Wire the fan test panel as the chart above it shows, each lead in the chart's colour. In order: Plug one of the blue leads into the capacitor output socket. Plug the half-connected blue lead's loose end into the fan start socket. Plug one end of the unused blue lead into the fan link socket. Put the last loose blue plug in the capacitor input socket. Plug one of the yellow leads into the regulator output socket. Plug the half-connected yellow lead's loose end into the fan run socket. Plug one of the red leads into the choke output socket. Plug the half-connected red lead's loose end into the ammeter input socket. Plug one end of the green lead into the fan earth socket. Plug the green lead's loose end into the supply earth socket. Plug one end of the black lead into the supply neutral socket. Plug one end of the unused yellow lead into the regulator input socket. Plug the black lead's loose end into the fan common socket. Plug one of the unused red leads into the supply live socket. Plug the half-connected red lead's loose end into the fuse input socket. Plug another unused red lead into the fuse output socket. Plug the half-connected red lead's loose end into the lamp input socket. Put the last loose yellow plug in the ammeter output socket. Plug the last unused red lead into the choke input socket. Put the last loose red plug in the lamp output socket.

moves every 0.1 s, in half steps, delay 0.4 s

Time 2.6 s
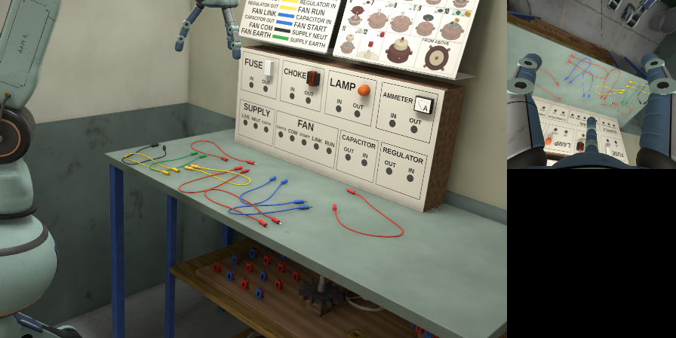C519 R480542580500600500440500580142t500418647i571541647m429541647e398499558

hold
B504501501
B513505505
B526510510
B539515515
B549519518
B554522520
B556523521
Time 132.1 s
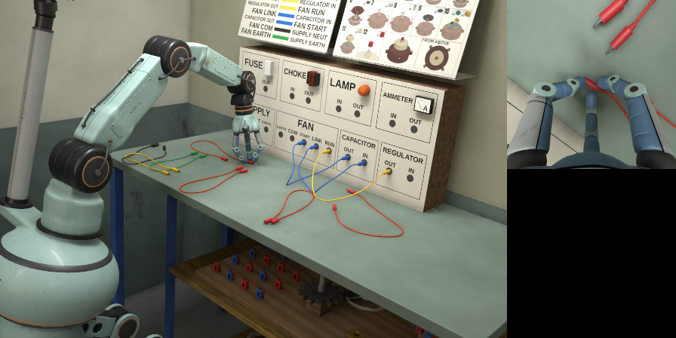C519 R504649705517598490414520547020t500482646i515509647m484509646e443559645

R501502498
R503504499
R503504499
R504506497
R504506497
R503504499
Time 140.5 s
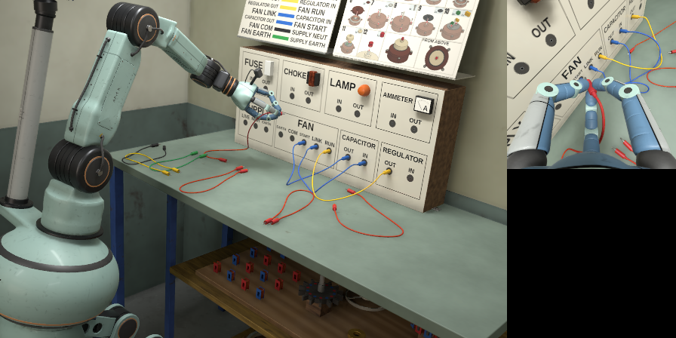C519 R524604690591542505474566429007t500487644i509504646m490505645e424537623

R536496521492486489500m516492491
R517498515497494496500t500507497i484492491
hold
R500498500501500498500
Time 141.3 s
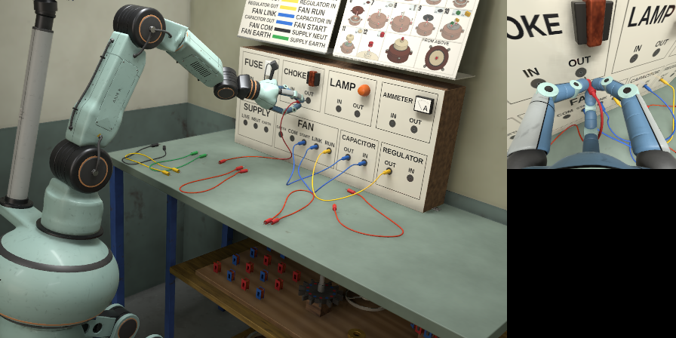C519 R540596696591523533519547414007t500487644i509503646m490504646e429538621

R513500510
R508502506
R505504504
R505504504
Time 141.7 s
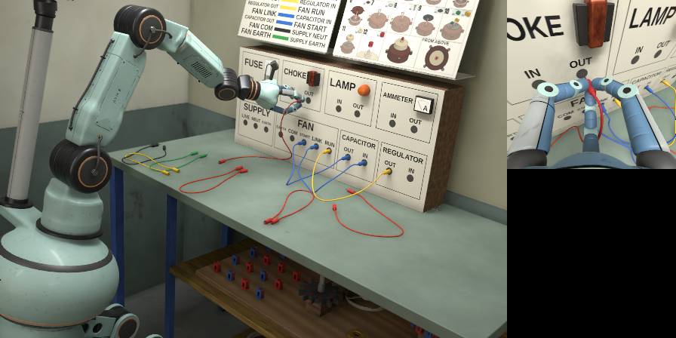C519 R540596697591522535521548415007t500487644i509503646m490504646e429538622

R505502504
R505500504
R506498505
R507500508
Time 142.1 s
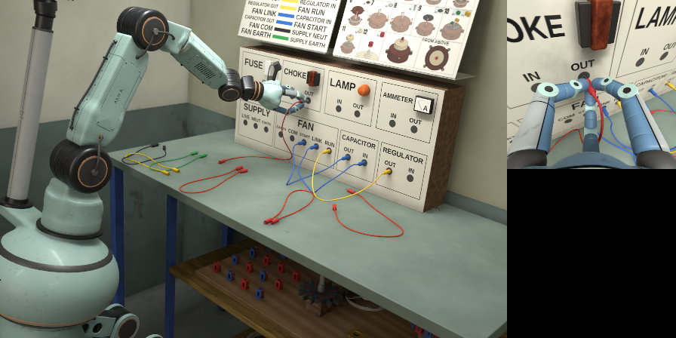C519 R542597698590522537523548415007t500487644i509503646m490504646e431539623

hold
hold
hold
R510500507t500511495i480491487m519490488
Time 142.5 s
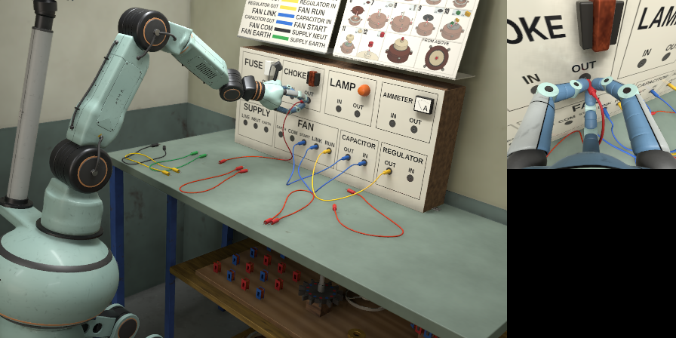C519 R543597699590522537523548415007t500487644i509503646m490504646e431540623

R516500514t500518490i472486478m528486479
R518502517t500518489i471484476m529484477
R520502518i471484475m530484476
R516502512i471484476
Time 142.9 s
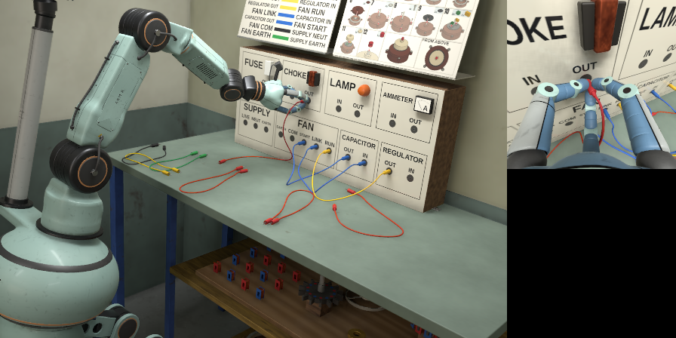C519 R543597699590522537523548415006t500487644i509503646m490504646e432540624

hold
R507502503
R500502496
R498502495
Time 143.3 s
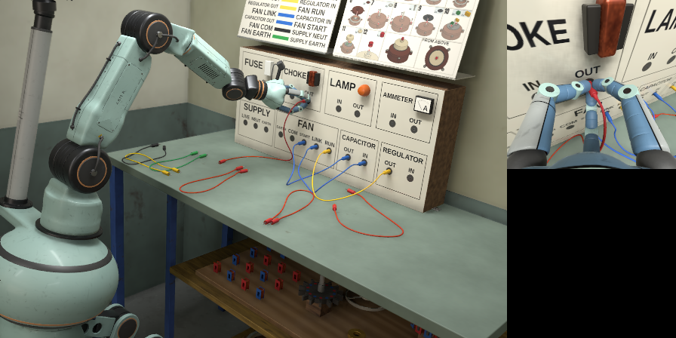C519 R545597701590522537523548415004t500490642i508505645m490506646e433542625

R498502495
Rt500517490m529484477
hold
hold
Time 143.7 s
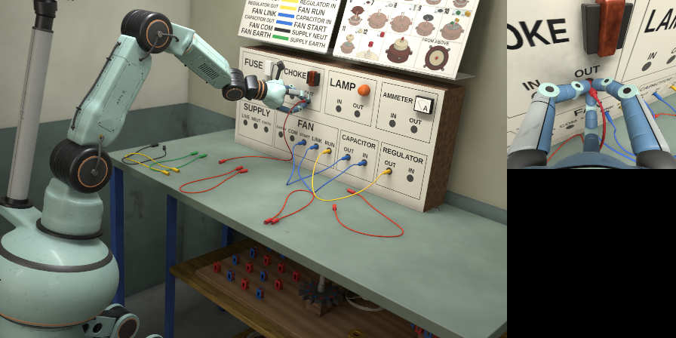C519 R545597701590522537523548415005t500490643i509504645m490505646e433541625

R501502498t500509495i484492490m516492490
R503502499t500500499i499500500m501500500
Rt500498500i502501500m498501500
Rt500499500i500500499m500500499
R499500497t500499500i501501499m499501499
R492500494t500497500i503502500m497502500
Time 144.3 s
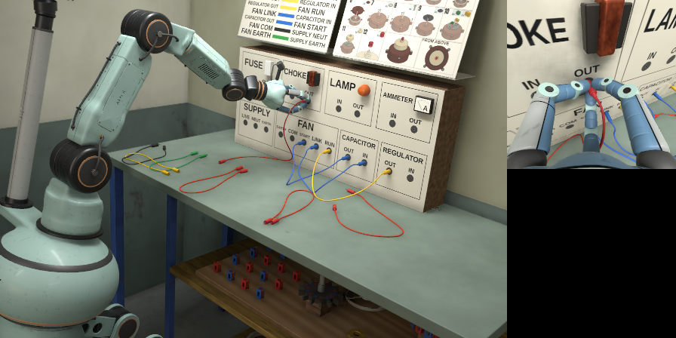C519 R545597701590522537523548415006t500489643i509503646m490505646e433541625

R476498489503500504500t500497500
R460496486511502510500t500497500
R443500484532512522500t500499501i505504500m496503500
R435508487552522535500t500498502
R436516494560530541500t500498502i504504500
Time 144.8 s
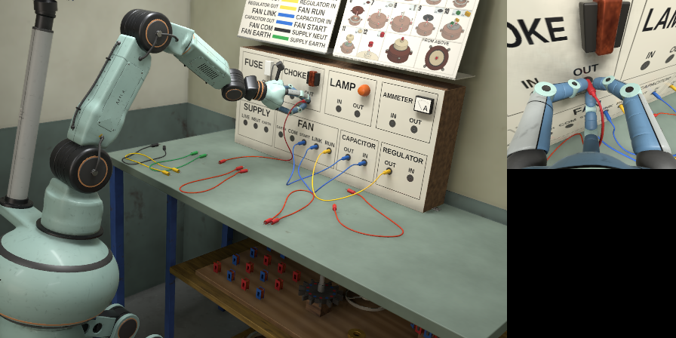C519 R544597700590522537523548415012t500485644i512505646m487506646e432541624

R444522498564534543500t500497502i502502501
R451524501565536541500m499501501
R457526502561540540500
R459528503559542539500
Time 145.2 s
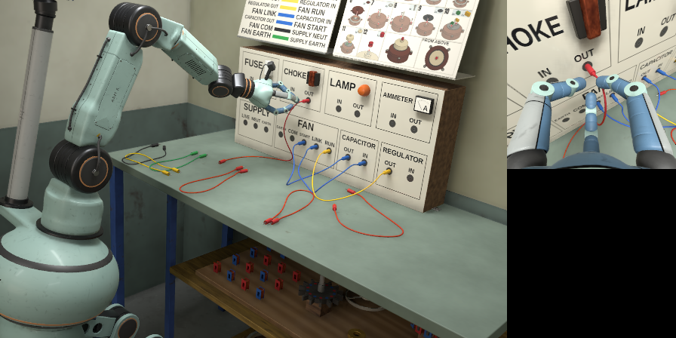C519 R533597697590528535507568427020t500482644i516508646m483509646e426536619

R463526505557544538500i499500500m501500500
R464526505557548538500t500505498i493496497m508496497
R466528506556552537500t500503500i497499500m503499500
R468528507550554535500t500506498i492496496m509495496
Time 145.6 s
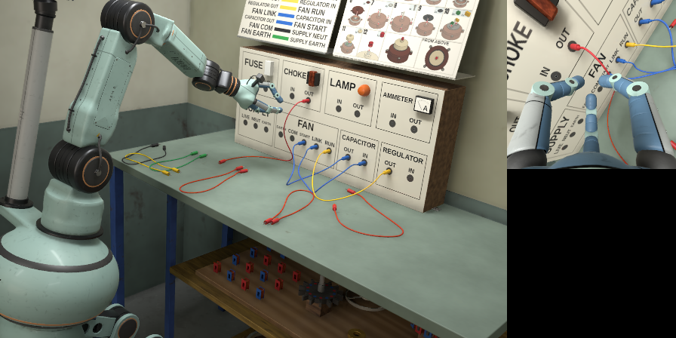C519 R522602697588540527468590470026t500480646i519510647m482510647e422535618

R468526507547558535500t500498501i501501501m499501501
R470528508547560535500t500499501m498501501
R472530507544562534500
R474528508539564534500
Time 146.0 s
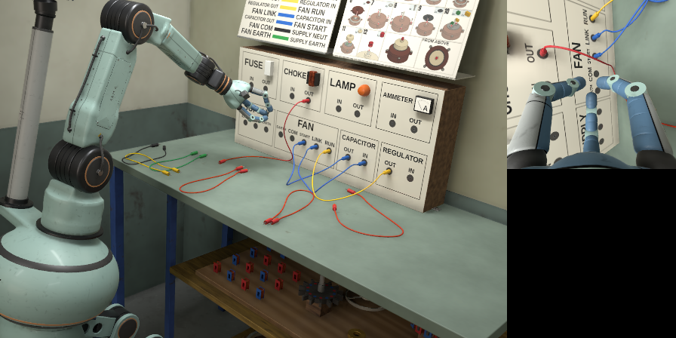C519 R513609697582555516443578525017t500483645i515508645m486508646e422536620

R474530508537566535500
R474532508534568536500
R474532508530568536500
R474536508524570538500
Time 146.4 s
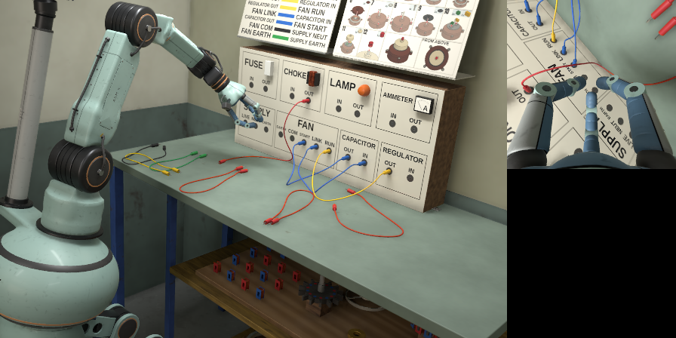C519 R506615699571571504450546573018t500482646i515508646m486508646e424538625

R476540509520572538500
R478542510516572541500
R476546509511570543500
R479552508506566543500
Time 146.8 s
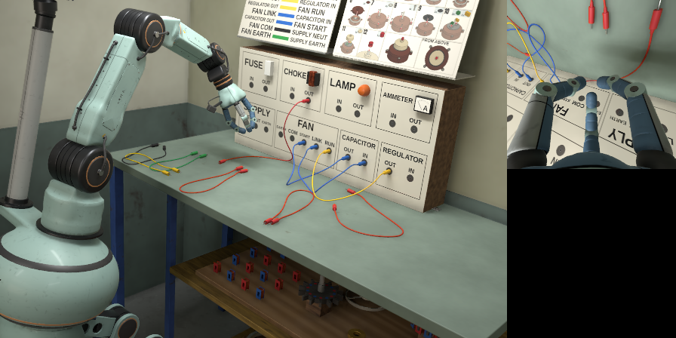C519 R500622700549587493487515598019t500482646i515509646m485509646e428542632

R481554509501558540500
R482546505497538530500
R487534500496518518500
R492518498498506508500
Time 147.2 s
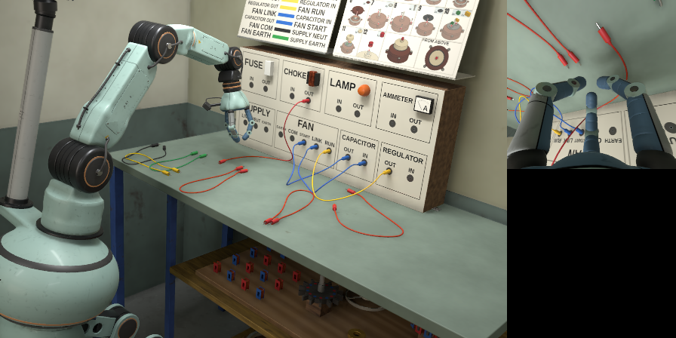C519 R494631702515598487537507593019t500482646i515509646m485509646e436551640

hold
hold
hold
R483510499
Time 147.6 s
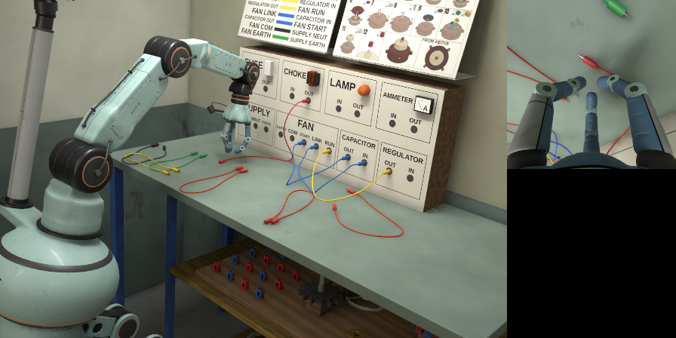C519 R489641703489598485561519577019t500482646i515509646m485509646e444560646

R469520496
R470522497500498500500
R481520498
R491518500500498500500
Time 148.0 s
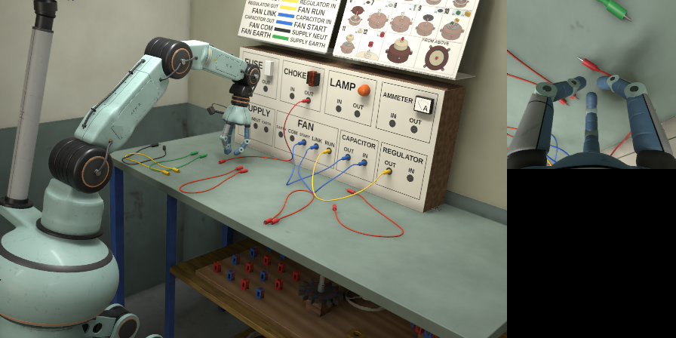C519 R488642703488598485561520577019t500482646i515509646m485509646e444560646

R497514501
R500510500
R500506500
R500504500
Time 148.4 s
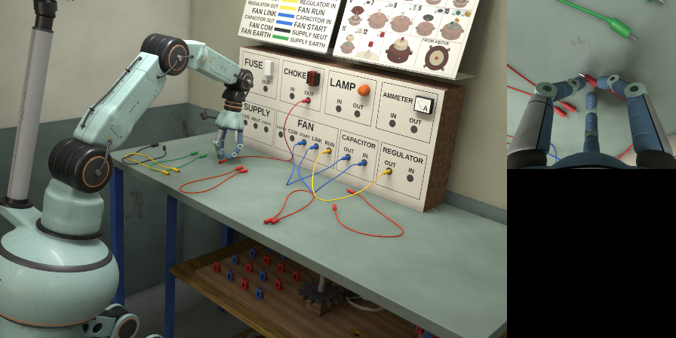C519 R483647702488598485560520578019t500482646i515509646m485509646e442558645

Rt500499500
hold
hold
hold
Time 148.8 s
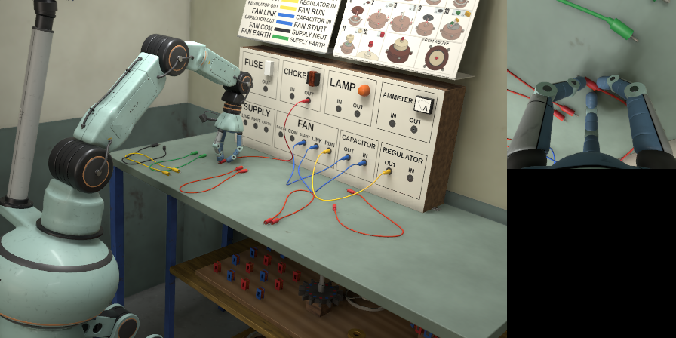C519 R483649702488598485560520578019t500483646i515509646m485509646e442559645

Rt500499501
hold
R499502497
hold
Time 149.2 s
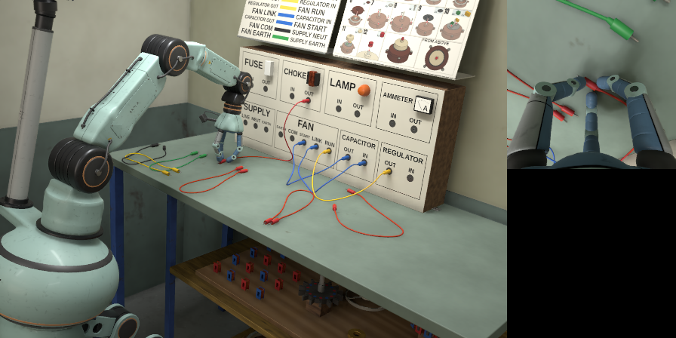C519 R483649702488598485560520578019t500482646i515509646m485509646e442559645

R497504496
hold
R497504496
hold
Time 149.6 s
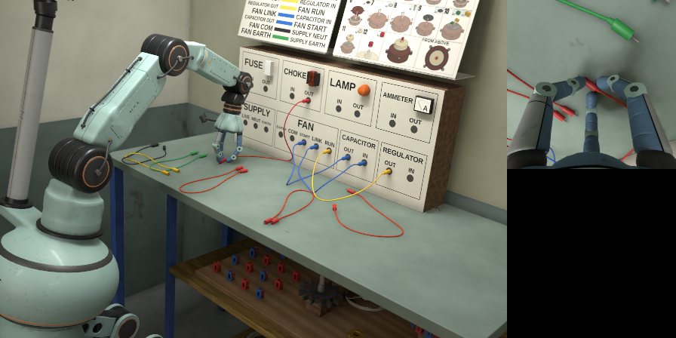C519 R483649702488598485560520578019t500482647i515509646m485509646e442558645

R498504499
R498506499t500499501
hold
hold
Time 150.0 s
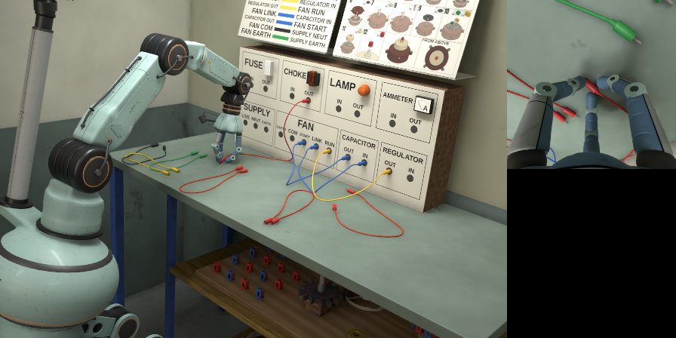C519 R482649701488598485560520578019t500482646i515509646m485509646e441558645

R500506500495500502500i499499500m502499500
R500506500493500506500i496498500m504498500
R498508499496500505500t500499500
R499506497i496498500m504497500
Ri500500501m502499500
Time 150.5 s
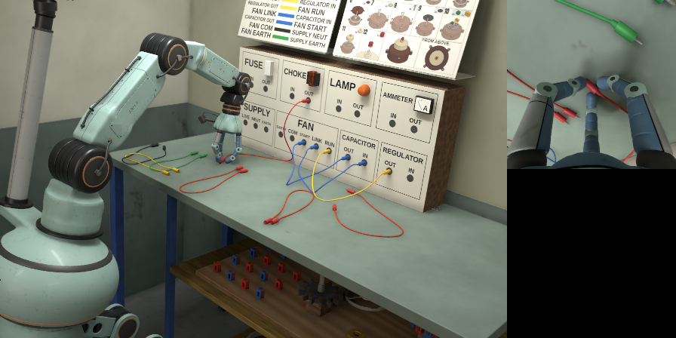C519 R482649701488598485560520578018t500483646i515509646m485509646e441558645

Rt500503499i495497497m505497497
R498502499t500504499i493496496m506496496
R498496499
R500488500
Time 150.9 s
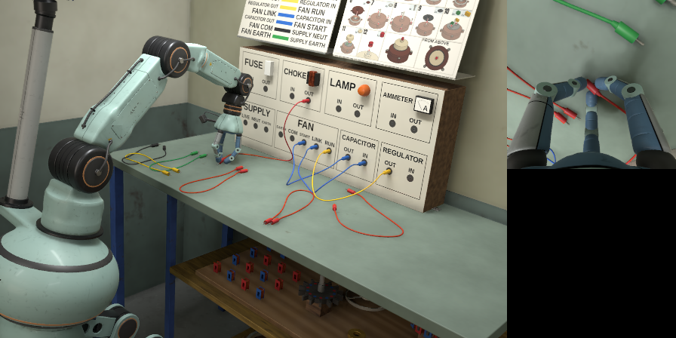C519 R482649701485597481559524577014t500484646i513507647m488507647e442560646

R500480500t500504498i493497496m507497496
R500476500t500504498i492497496m508498496
R500476500t500504498i491497495m510497495
R500484500t500504498i490496495m511497495
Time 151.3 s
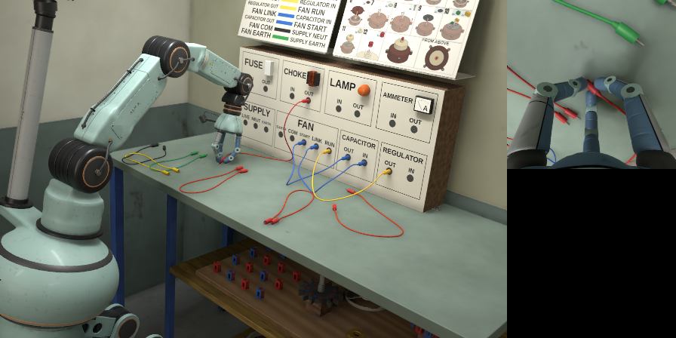C519 R482649701485597481559524577012t500485645i512506646m489506646e442560646

Rt500505498i489496494m512496494
Ri488495494m513496494
Rt500506498i487495493m514496493
R500496500500502500500t500506497i485494492m515495492
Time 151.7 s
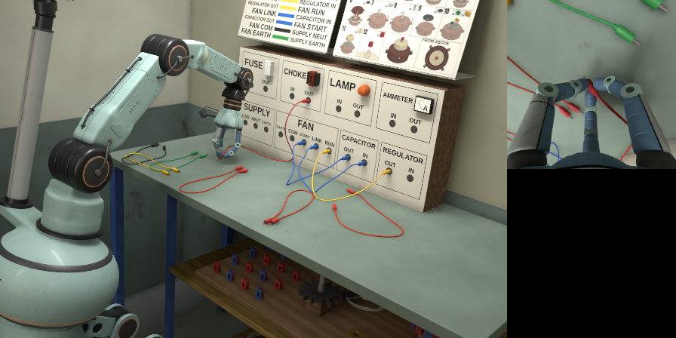C519 R482644701485597481559524577009t500487644i511505645m489505645e442558645

R500480500501508498500i485494491
R501458498504518495500t500506497i484494491m515495491
R502430496505540494500m516495491
R505414494504562495500
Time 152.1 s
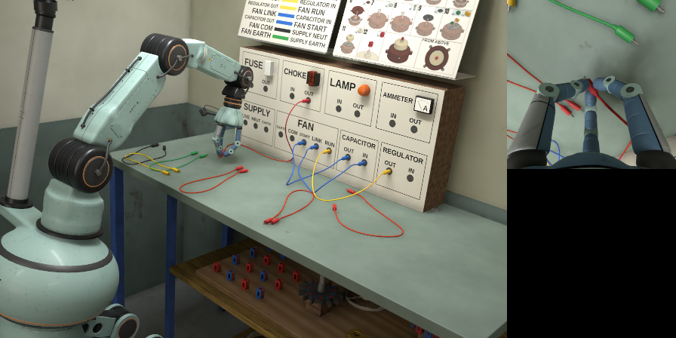C519 R482644701485597481559524577008t500488644i511505645m490505645e441558645

R516410485501582503500
R529418476498592510500m516496491
R546432464495598520500i484495491
R561444449497602530500
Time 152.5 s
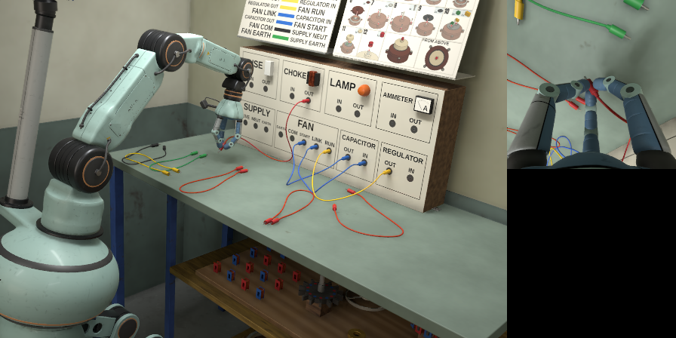C519 R482635701486598486571520567007t500489644i511505645m490505645e440554642

R574460435505604536500
R582474428513604537500
R587480422523602535500
R589482418531602532500i483495491
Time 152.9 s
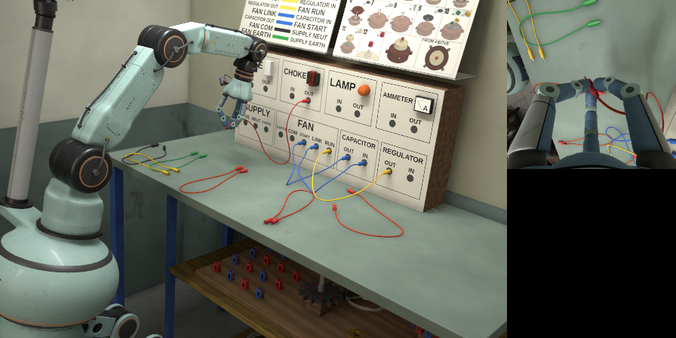C519 R488617696474597498596526509007t500489644i511505645m490505645e443552635

R587482417538602522500
R590482416540604514500m517496491
R589482418536602504500t500505498
R591484419528604493500
